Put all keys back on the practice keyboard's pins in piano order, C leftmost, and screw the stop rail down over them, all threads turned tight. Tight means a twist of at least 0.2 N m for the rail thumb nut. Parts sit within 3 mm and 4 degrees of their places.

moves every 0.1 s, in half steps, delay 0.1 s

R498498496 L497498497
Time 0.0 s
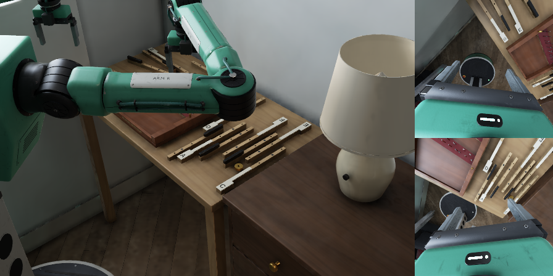C538 R478701580500600499598500482110e506664493 L367698636499600500599501483110e276657626

B500499495
B502496484
B504492469
B505488454
B505485442
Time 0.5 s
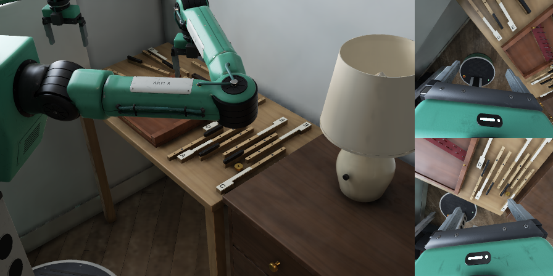C538 R485700571500600499597500476110e507664485 L378698634499600500597501477110e284657630

B506482434
B507481431
B507482431
B506484435
L494498501 B505485443
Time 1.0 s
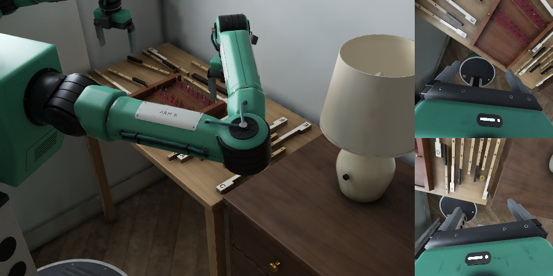C538 R511701531499600499587500451110e508664440 L425698620499600500587501451110e336657642

B504488454
B503492469
B502496484
B503495490
B509490482
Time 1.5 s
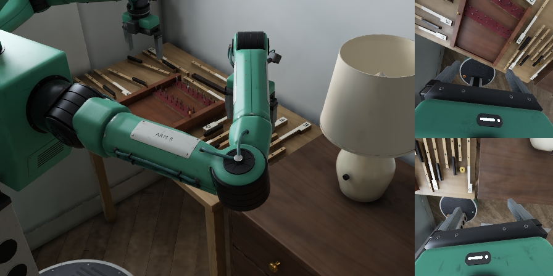C538 R518700513500600499581500442110e505665423 L441698612499600500582501442110e355657642

B516481466
B523473452
B527466441
B530462434
B532460429
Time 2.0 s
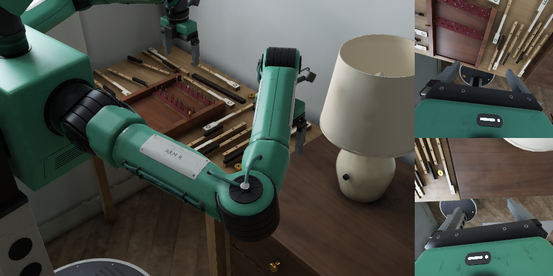C538 R538701484499600499569500427110e508664398 L481699595499600500570501428110e402657641

B531461430
B529463434
B526468444
B521474454
B514483468
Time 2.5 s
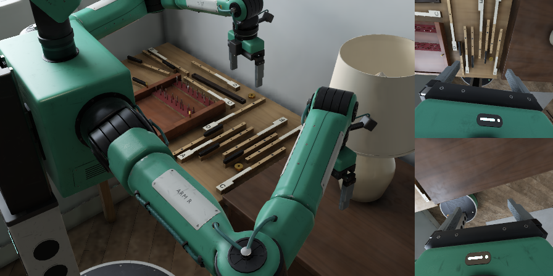C538 R553701446499600500552500415110e506664371 L521698566499600501553501415110e449657630

B507492484
hold
hold
hold
hold
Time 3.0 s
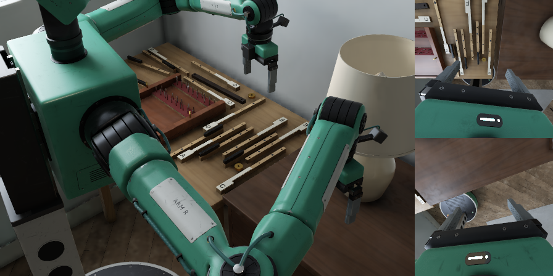C538 R554700439500600499548500412110e504664363 L527698561500600501549501413110e463657625

hold
hold
hold
hold
hold
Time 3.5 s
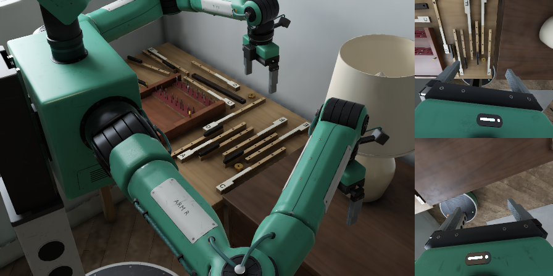C538 R554701439499600500548500412110e504664363 L527698561500600501549501413110e463657625

L509506495500494500460
L522518489500486500460
L534544484500478500460
L541572482498476499460
L529592487498484499460
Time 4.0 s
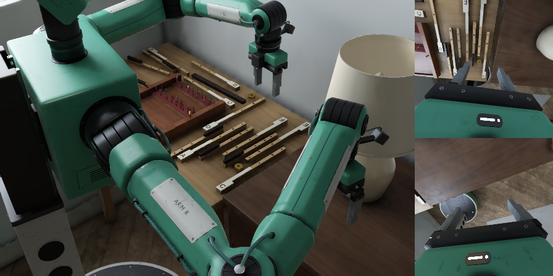C538 R554701439499600500548500412110e504664363 L533705558499600501559501420056e466659622

L509602495500492497478
L497606500
L496606502
L497604500
L498604499
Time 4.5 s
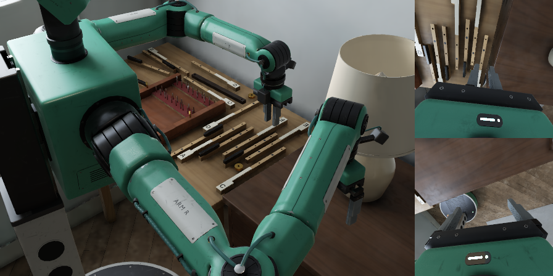C538 R554701439499600500548500412110e504664363 L536737557500600500564500423023e467676619

L498596499
L497580500
L496552502
L497526500
L497508500
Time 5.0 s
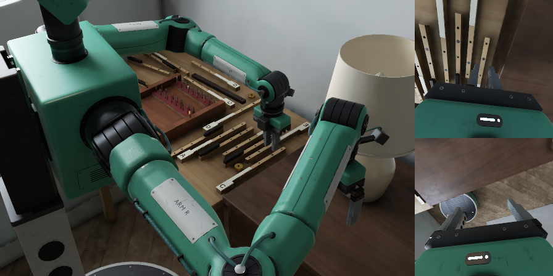C538 R554701439499600500548500412110e504664363 L536755557500600501563500423023e467685617

hold
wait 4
L496496502
hold
hold
hold
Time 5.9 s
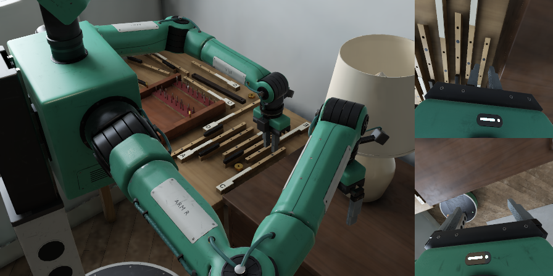C538 R554701439499600500548500412110e504664363 L536755557500600500564500423023e466686617

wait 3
L499508502
L499520502
L497530503500500503500
L497534503
L499532502
L499524502
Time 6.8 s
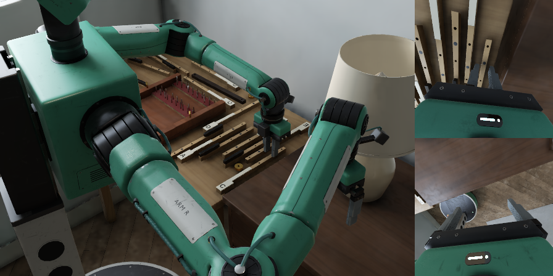C538 R554701439499600500548500412110e504664363 L536763557499600501564501423023e467690615

L497516500
L497508500
L497502500
hold
hold
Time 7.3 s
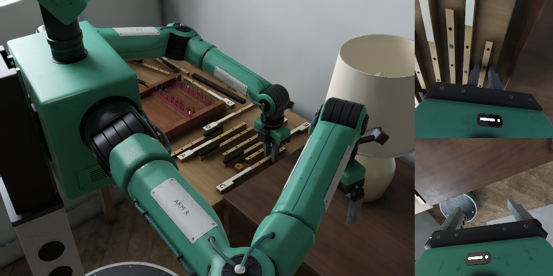C538 R554701439499600500548500412110e504664363 L536766557499600501563501423023e467691615

hold
L499498502500500500477
hold
L497498500
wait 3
L497488500
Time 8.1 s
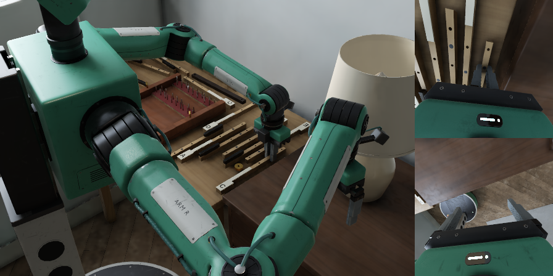C538 R554701439499600500548500412110e504664363 L536766557499600501563501423012e467691615

L496474502
L494446508
L485422516
L463416542
L439424569
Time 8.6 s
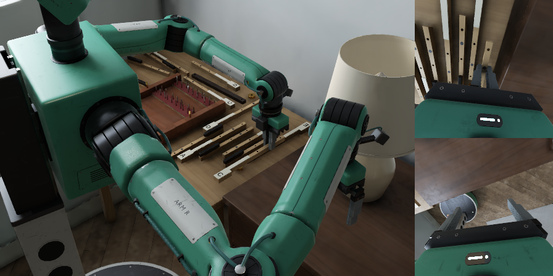C538 R554701439499600500548500412110e504664363 L532751562499600501563501423012e463683622

L421452591
L412476601
L410494604
L408498606
L407500605
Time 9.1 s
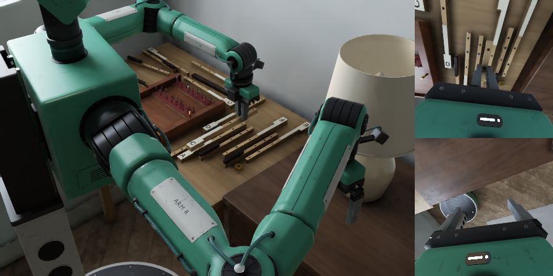C538 R554701439499600500548500412110e504664363 L513744585499600500563501423012e444678640

L407500605500500500500
L408502606
L408500606
L411500603
L414500600
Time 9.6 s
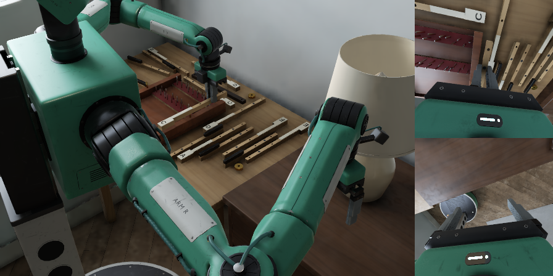C538 R554701439499600500548500412110e504664363 L486745617500600500563501423012e404675655

L430508580e410482509
L448518558
L471524533
L487524513
L497514503
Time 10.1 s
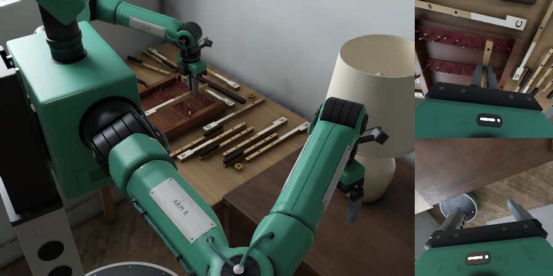C538 R554701439499600500548500412110e504665363 L475750630499600500563501423012e389673656

L498504499
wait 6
L498498499
hold
hold
hold
hold
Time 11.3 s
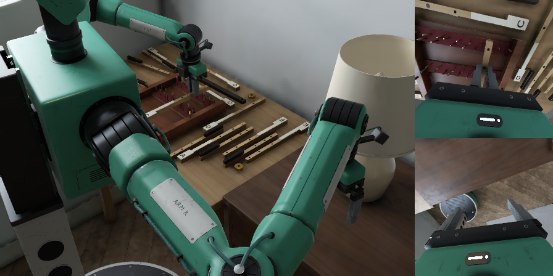C538 R554701439499600500548500412110e504665363 L475750630499600500563501423012e389674656

hold
L498502499
L497506500
L496506499
L496504499
L497504500
L497506500
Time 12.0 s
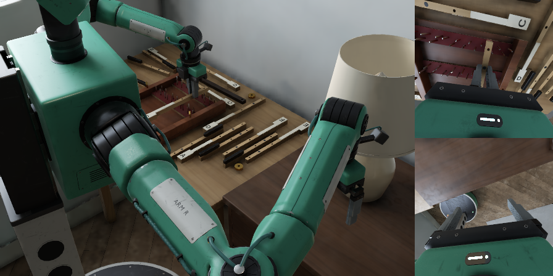C538 R554701439499600500548500412110e504665363 L475752630499600500563501423012e389674656

L498508499
L498508499
L498508499
L498508499
L497508500
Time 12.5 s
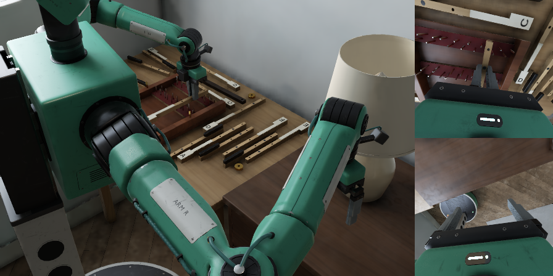C538 R554701439499600500548500412110e504665363 L475754630499600500563501423012e390675656

L497510500
L497510500
L498508499
L498508499
L498508499
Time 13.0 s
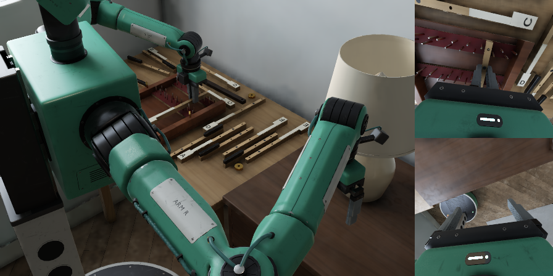C538 R554701439499600500548500412110e504665363 L475757630499600500563501423012e390676656

L497508500
L497508500
L498506499
hold
hold
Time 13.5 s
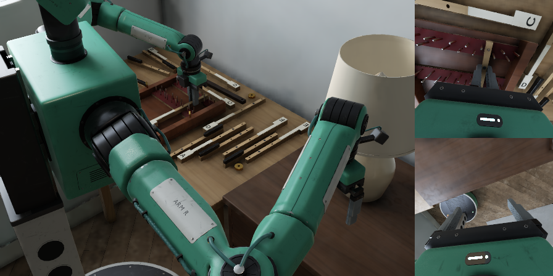C538 R554701439499600500548500412110e504665363 L474760630499600500563501423012e390677656

hold
L497500500500500500510
L497500500500500500507
hold
hold
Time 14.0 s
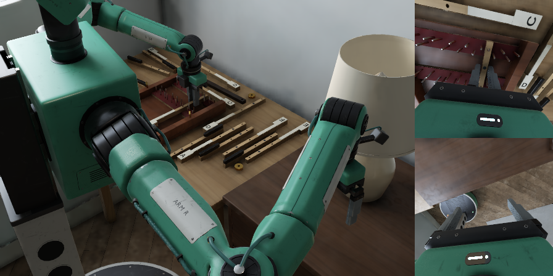C538 R554701439499600500548500412110e504665363 L474760630499600500563501423019e391677656

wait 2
L500486500
L500474500
L508456499
L524446499
L560460500
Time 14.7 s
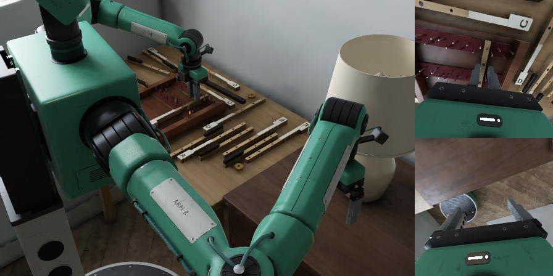C538 R554701439499600500548500412110e504665363 L476753630499600500563501423019e390676656

L595480500
L619494499e618508485
L629498500e621506478
L633498498e627508467
L631500498
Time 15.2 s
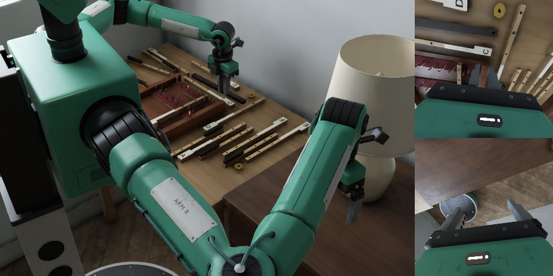C538 R554701439499600499548500412110e504665363 L509749630498600500563501423019e421677651

L607510499
L575522499
L540528502
L514526501
L500516503
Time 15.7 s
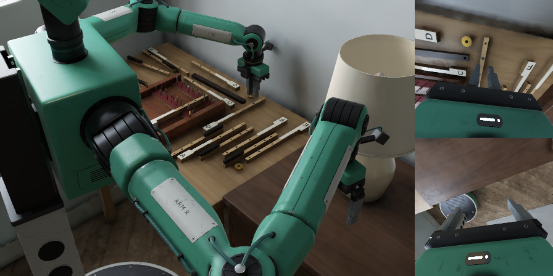C538 R554701439499600500548500412110e504664363 L527755629498600500563501423019e438680643

hold
hold
hold
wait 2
L494498501
hold
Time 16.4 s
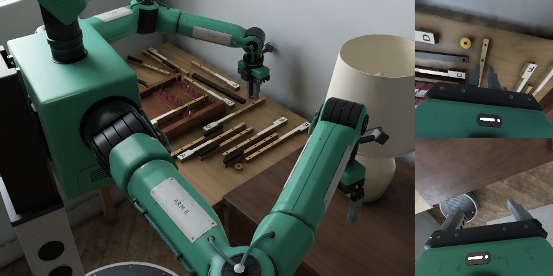C538 R554701439499600500548500412110e504664363 L527755629499600500563501423019e438681643

hold
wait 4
L497508503501500498504
L496520505
L493530505
L495534503
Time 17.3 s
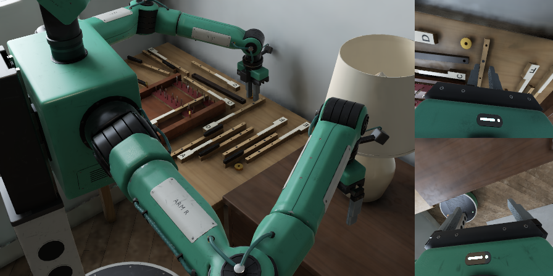C538 R554701439499600500548500412110e504664363 L527758630499600501563501423023e437682643

L496532502
L497526500
L497516500
L497508500
hold
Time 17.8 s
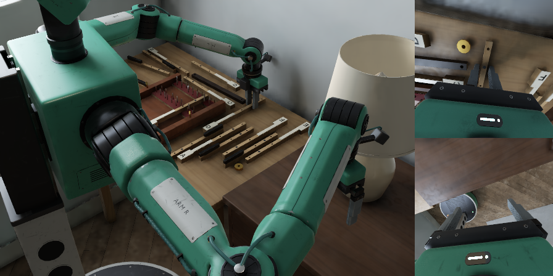C538 R554701439499600500548500412110e504664363 L526766630499600501563501423023e438685642

hold
hold
L499498502500500500478
hold
hold
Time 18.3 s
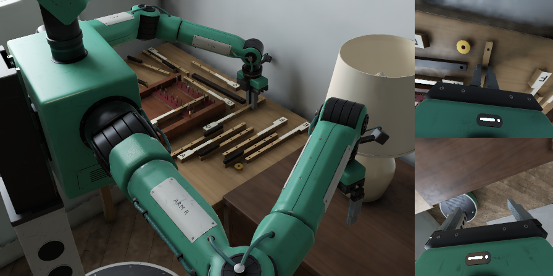C538 R554701439499600500548500412110e504664363 L526766630499600501563501423012e438686642

L497498500
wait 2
L497490500
L497478500
L497452500
L494426501
L488410498
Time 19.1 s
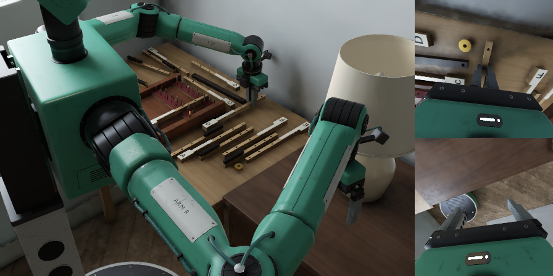C538 R554701439499600500548500412110e504664363 L526761630499600501563501423012e437683643

L474410497
L440434495
L408460490
L385482486
L373494485
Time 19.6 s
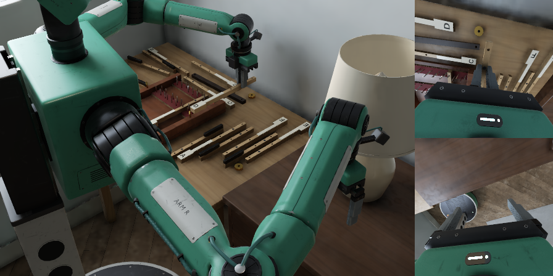C538 R554701439499600500548500412110e504664363 L512742628500600502563501423012e420674652

L369502484e392488525
L378508485
L404526489
L431546490
L464542494
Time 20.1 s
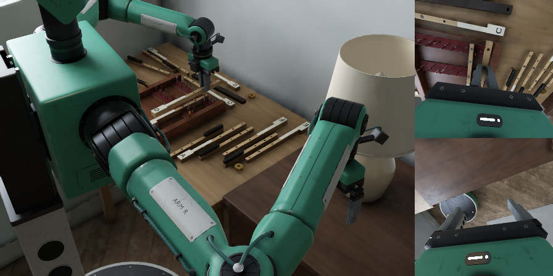C538 R554701439499600500548500412110e504664363 L482745625500600501563501423012e396674656

L487528497499500502500
L496512499
hold
L497498500
hold
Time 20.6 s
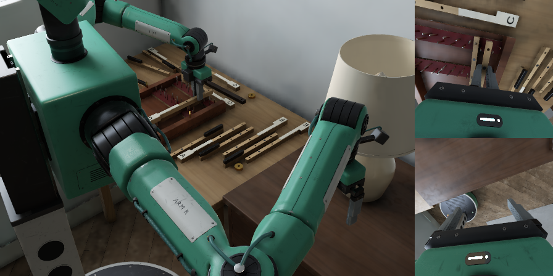C538 R554701439499600500548500412110e504664363 L479751625499600501563501423012e395675656

hold
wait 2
L498498499
L501498498
hold
hold
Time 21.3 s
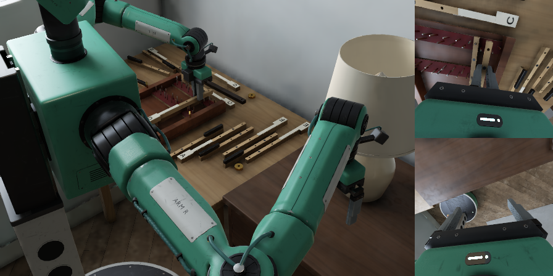C538 R554701439499600500548500412110e504664363 L479751625499600501563501423012e395675656

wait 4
L497500500
L497504500
L496508499
L498510499
L498508499
L497508500
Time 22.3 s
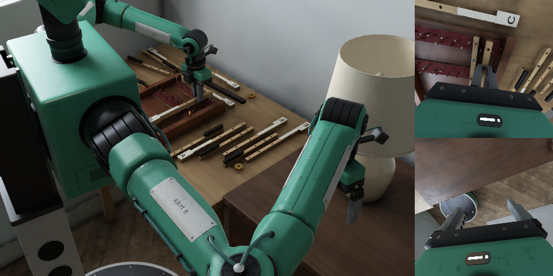C538 R554701439499600500548500412110e504664363 L479753625499600501563501423012e395676656

L497508500500498500500
L497510500
L498510499
L498508499
L498508499
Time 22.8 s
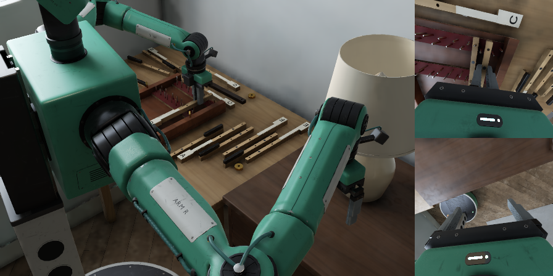C538 R554701439499600500548500412110e504664363 L479755625499600501564501423012e396677656

L497508500
L497508500
L497508500
L498510499
L498510499
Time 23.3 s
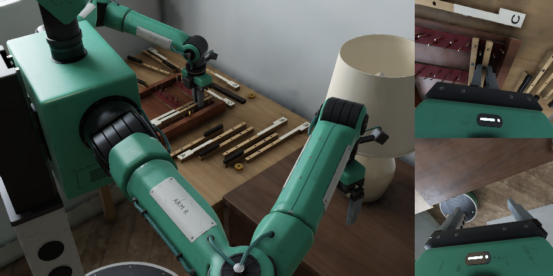C538 R554701439499600500548500412110e504664363 L479758625499600501564501423012e396678656

L497506500
hold
hold
hold
L498500499500502500510
L498500499500502500507
